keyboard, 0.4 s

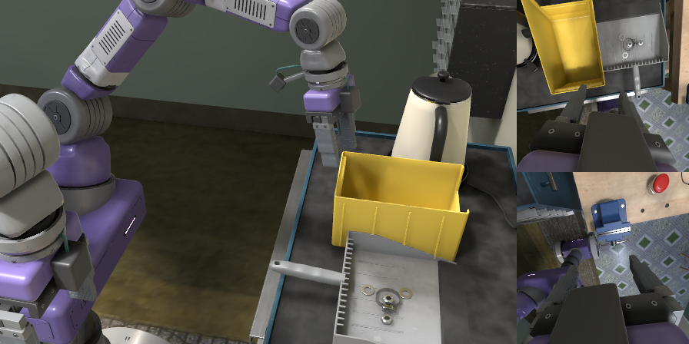R -210 481 387, 0 100 0, -21 0 -98, 94. L 135 562 828, 20 97 -15, -53 -2 -85, 59. Camera 779, -1 59 81, 100 1 0

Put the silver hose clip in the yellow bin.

L> d35 f57 s65 k2 e7 l5
